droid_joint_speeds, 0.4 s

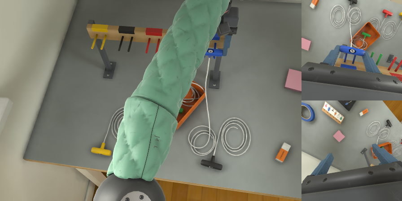R joints 150 62 -124 115 -59 98 -133, 596 -371 375, 0 0 -100, 0 100 0, 110. L joints 111 -1 -97 66 115 -103 17, 790 -223 271, -14 16 -98, 76 65 0, 64. Torso joints 564. Camera 483 170 958, 39 -23 -89, -65 -75 -9

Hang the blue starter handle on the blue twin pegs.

[0.00, 0.00, 0.00, 0.00, 0.00, 0.00, 0.01, 0.00, -0.02, -0.11, -0.05, -0.18, 0.00, 0.02, -0.09, 0.51, 0.000]
